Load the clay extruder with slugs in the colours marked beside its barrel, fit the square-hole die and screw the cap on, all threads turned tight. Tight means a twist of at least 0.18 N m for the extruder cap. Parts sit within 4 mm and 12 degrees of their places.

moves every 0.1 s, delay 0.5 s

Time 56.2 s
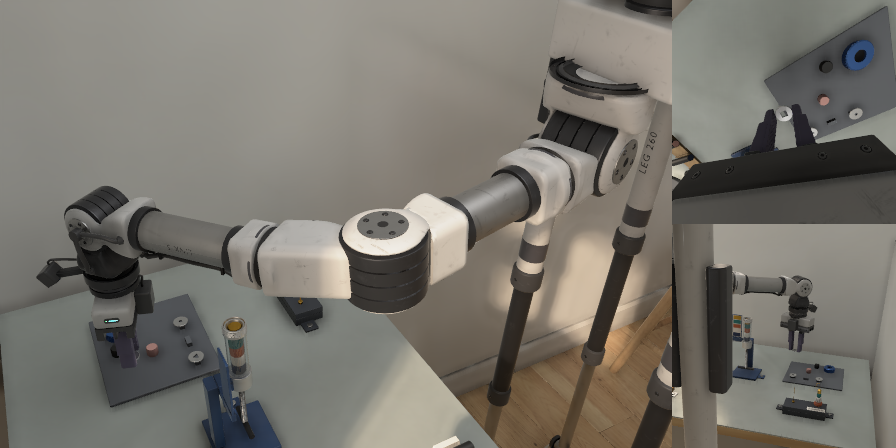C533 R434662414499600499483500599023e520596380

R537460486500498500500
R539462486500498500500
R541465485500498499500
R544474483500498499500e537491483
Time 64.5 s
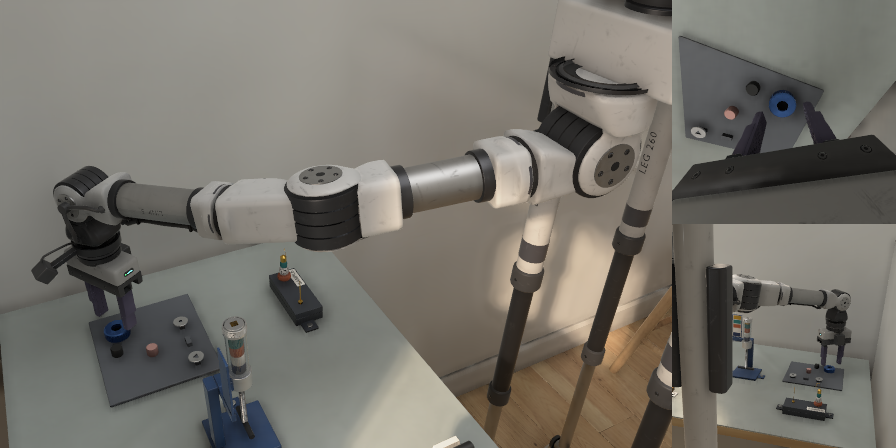C533 R416676445500600500414500551053e500603416

hold
R500501500
R500504499
R500506499
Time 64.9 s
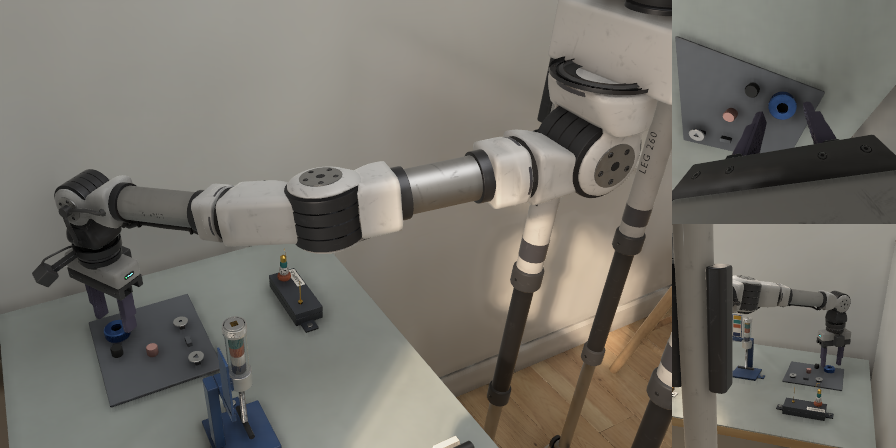C533 R415677445500600500414500551053e500604416

R500506499
R500506499500499500500
R500506499
R499507499
R499506499500500500477
hold
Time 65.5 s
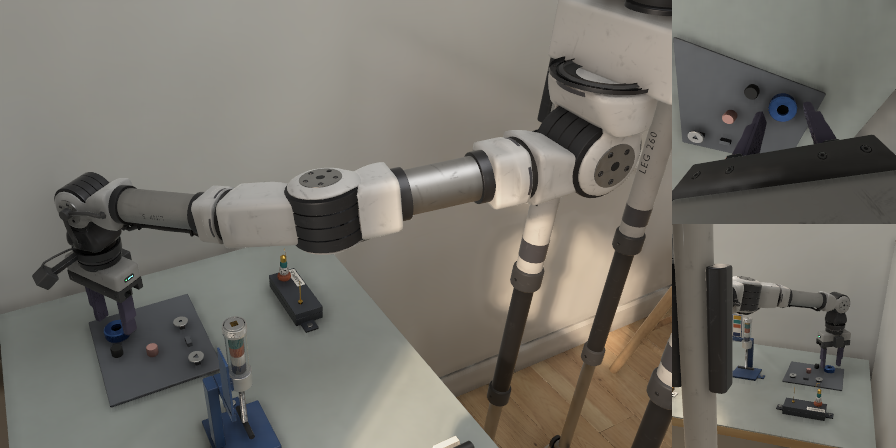C533 R415678445500600500414500551053e500604416

R500501500
hold
hold
hold
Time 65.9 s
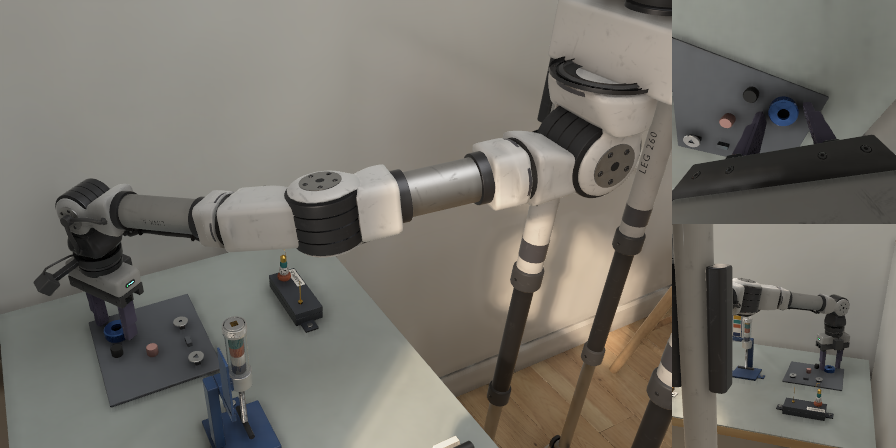C533 R415681444500600500413500550053e500606417

hold
hold
R500490500500498500500
R502477499500495500500
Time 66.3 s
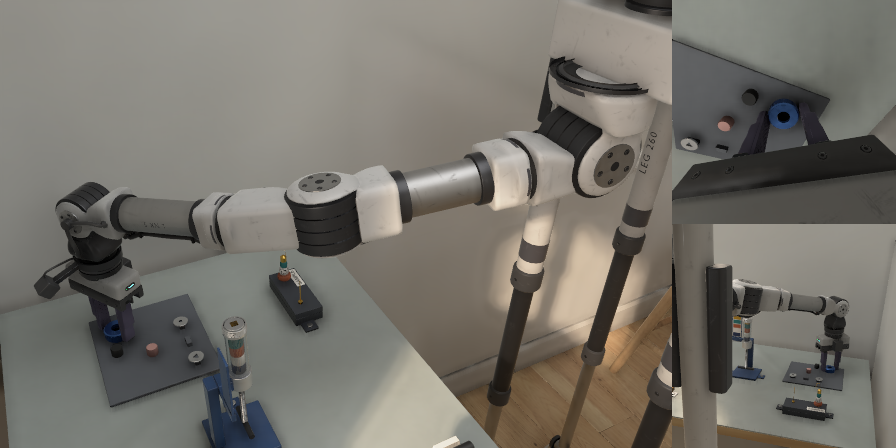C533 R415681444500600500413500550040e500606417

R507462495500492500500
R513456490500489500500
R521455483500488500500e516478459
R529458478500488500500
R533461475500487499500
R534462475500487499500
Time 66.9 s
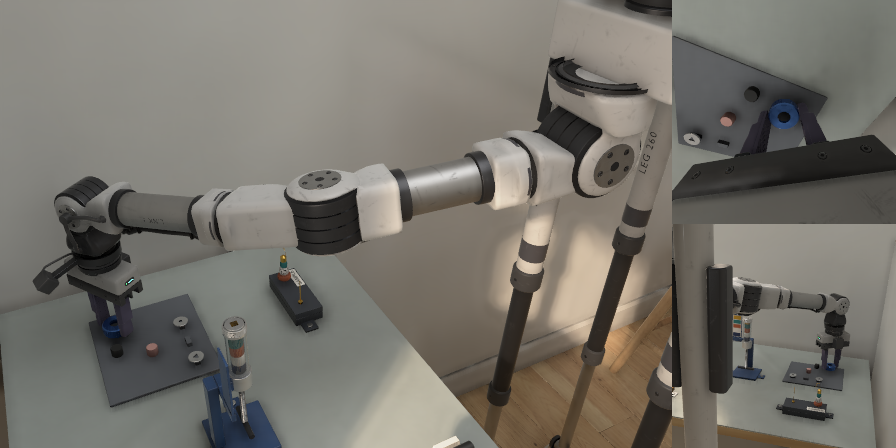C533 R415677444500600500412500548039e500604416

R534463475500487499500
R535463475500488499500
R535463475500487499500
R535463475500487499500
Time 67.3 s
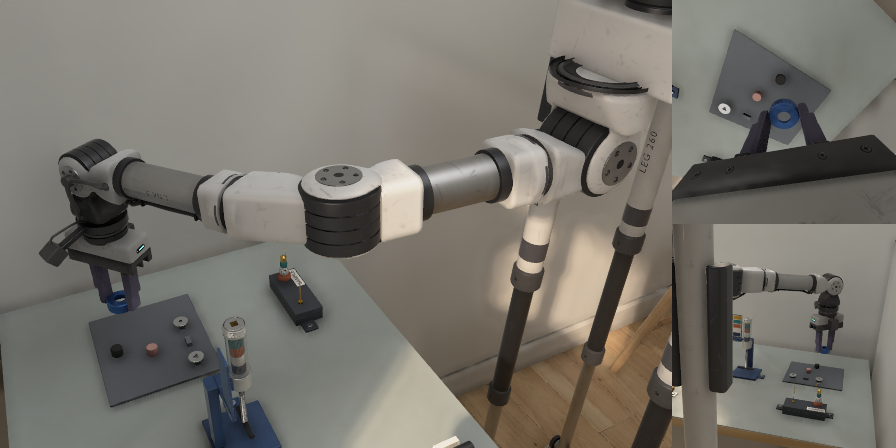C533 R425658437499600500405499531039e508593396

R535464474501487500500
R536465473501488500500
R537468472500487499500
R539472471500487499500
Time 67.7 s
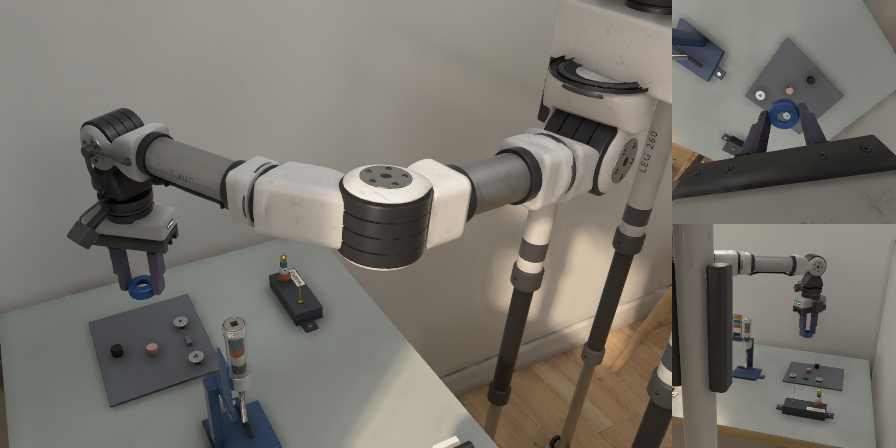C533 R436645428499600500401499516039e517586384

R540482470500488499500
R540492470500488499500
R529506478500490499500
R517515487501493500500e518510489
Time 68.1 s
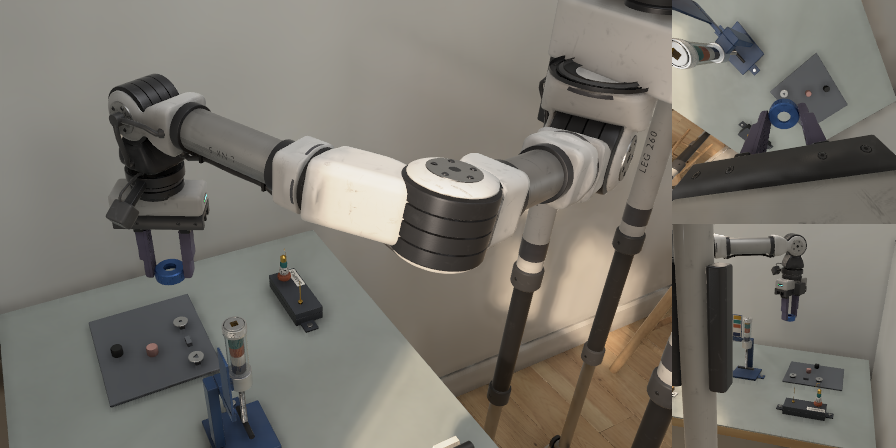C533 R452628416499600500400499496039e533576370

R506517495500496500500
R502512498
R500505500500500500500
hold
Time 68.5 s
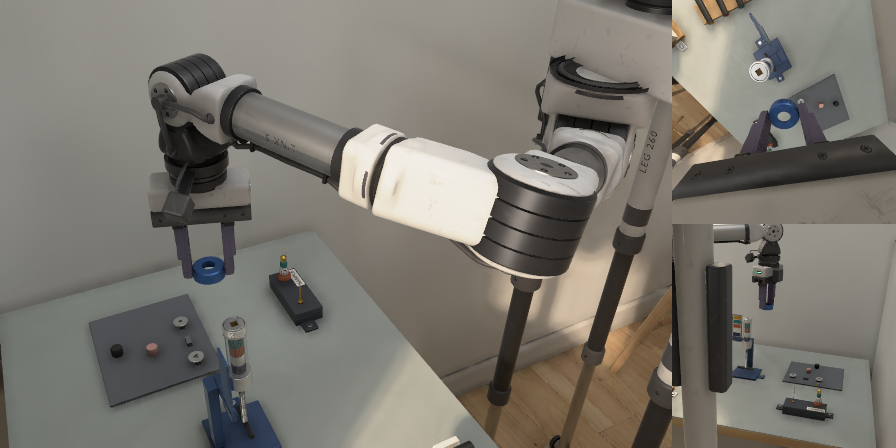C533 R468622405500600499402499478039e549573361

R500501500
hold
R500501500
hold
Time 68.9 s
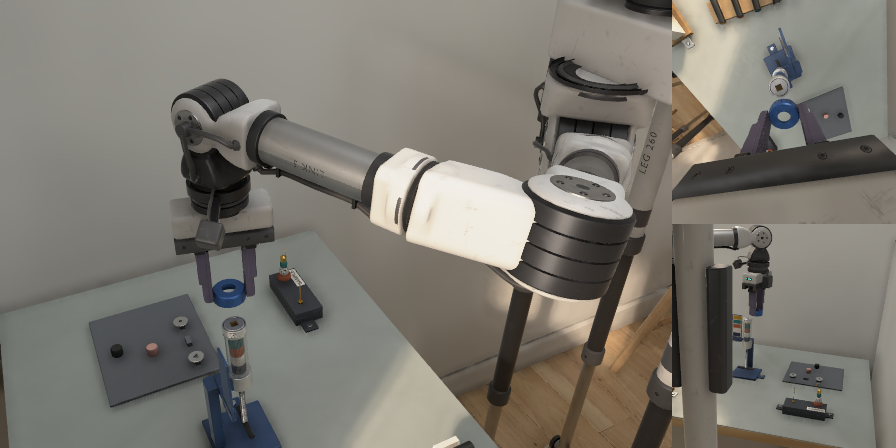C533 R471628403500600500404499474039e551576360

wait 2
R500500499
R501500496
R501500494
R502500494
R502500494
R502501494
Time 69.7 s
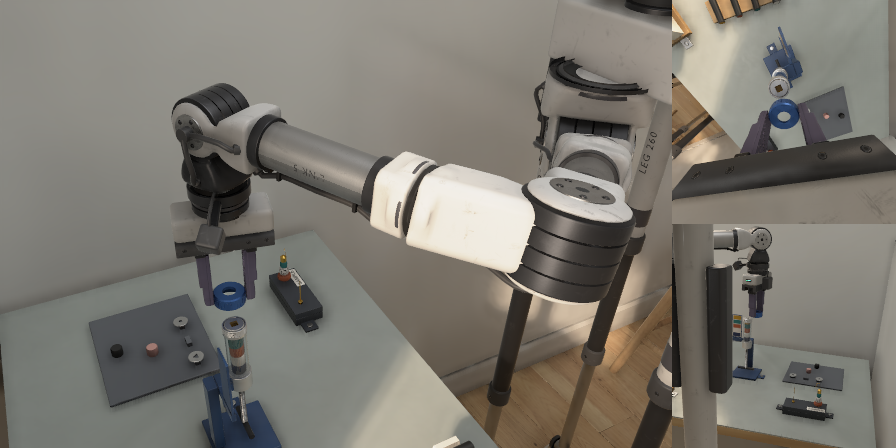C533 R471628403500600500403500474039e551576360

R501501494
R501500494
R501500494
R502502495
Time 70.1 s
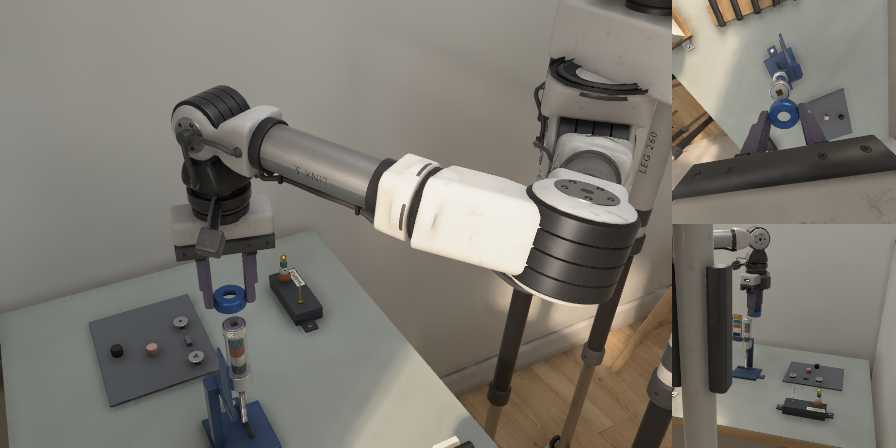C533 R471628401500600500403500474039e552576359

R501504495
R501505496
R501505496
R501504496
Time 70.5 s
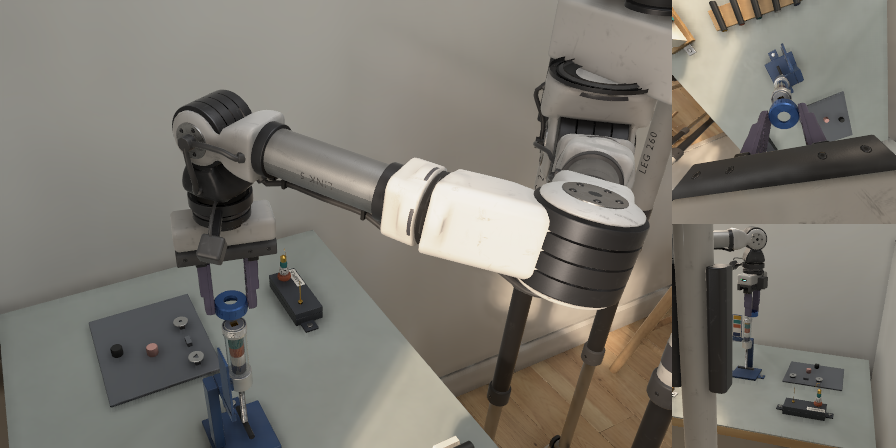C533 R472629398500600500403500474039e554576358

R501504497
R500504498
R500504500
R500503500
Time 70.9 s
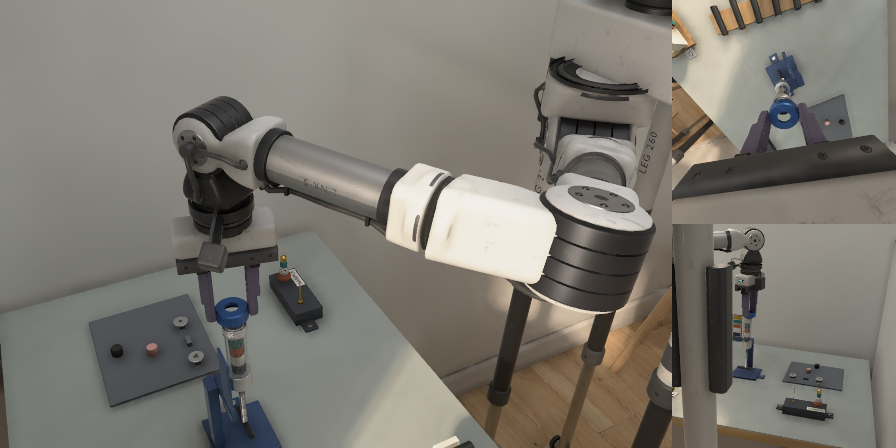C533 R472630396500600500403500474039e555577358

R500503500
R500503500
R500504500
R499504500
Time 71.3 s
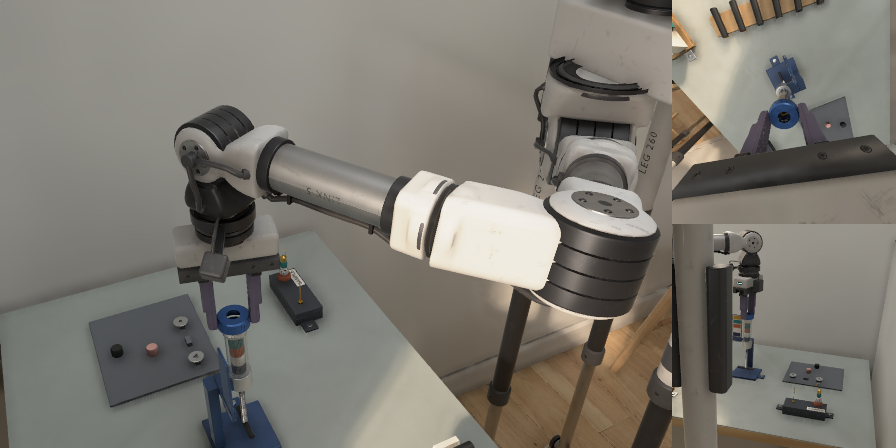C533 R473632395500600500403500474039e556578358

R500500500
hold
hold
hold
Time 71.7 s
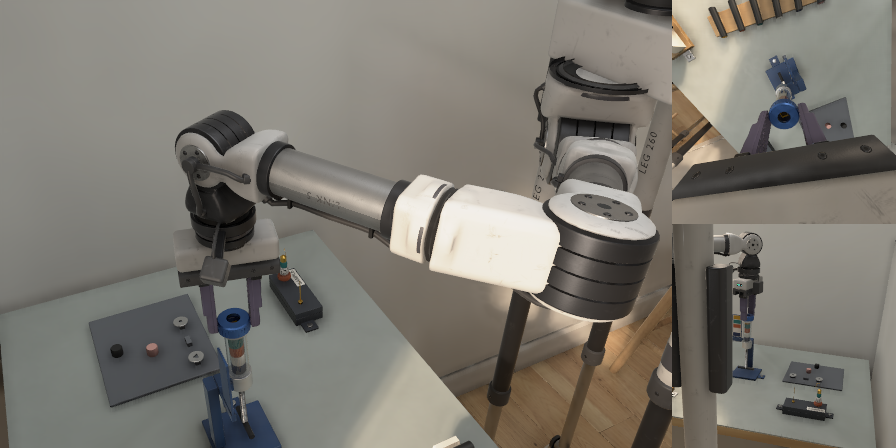C533 R473633395500600500403500474039e556579357

hold
hold
R499500500499522500500
R499501500499545500500
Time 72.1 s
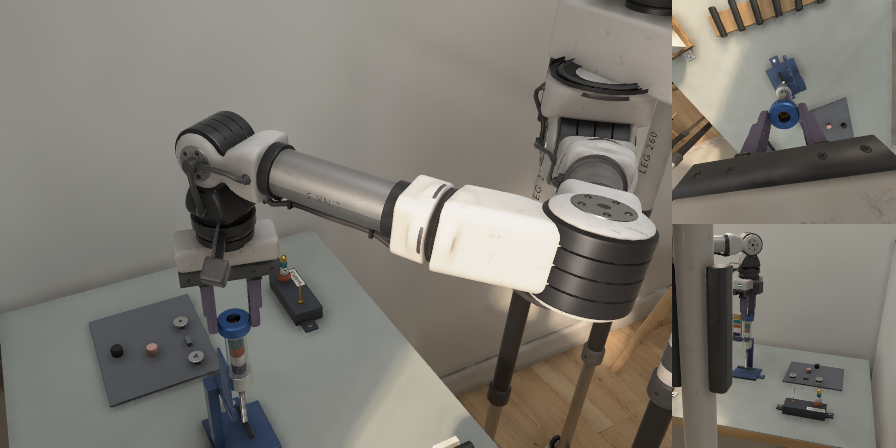C533 R473633395500600500403500474039e556579357

R500501500499558500500
R500501500500559500500
R500501500499559499500
R500501500499559499500e498511499
R500501499499559499500
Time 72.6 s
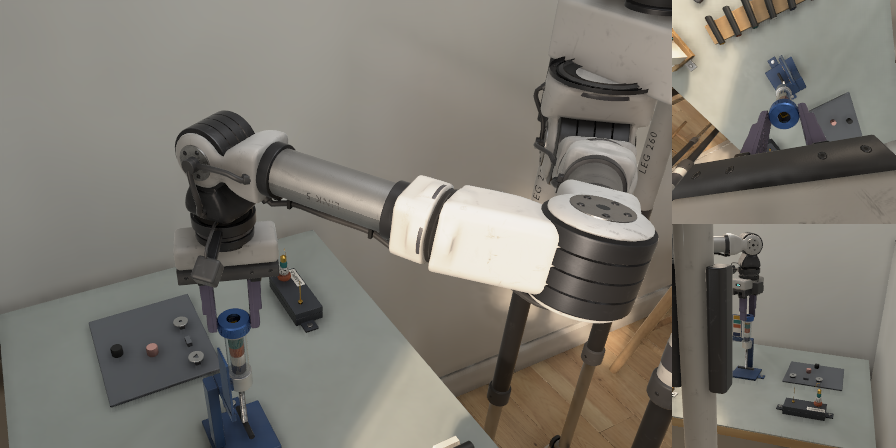C533 R473633395500600500400500493039e555579357

R500501499500559499500
R500501499499559500500
R500501499499559500500
R500501499499559500500
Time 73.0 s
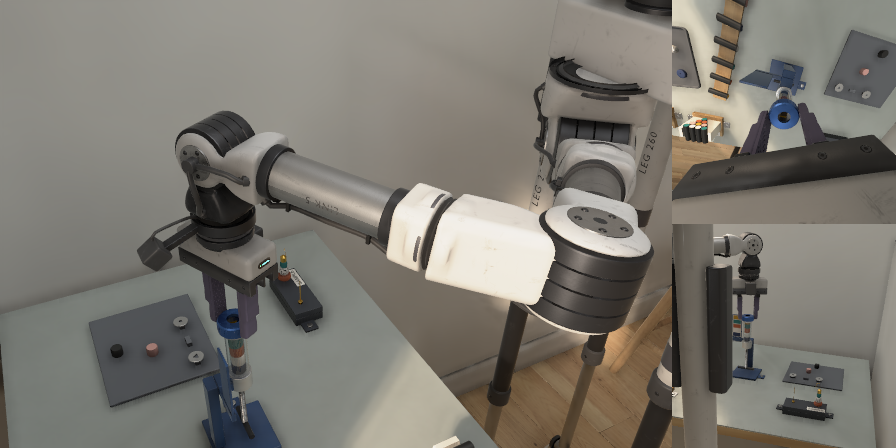C533 R473633395500600500434500575039e555583357

R500501499499559499500
R500501499498559500500
R500501499498559500500e499506500
R500500498499558500500
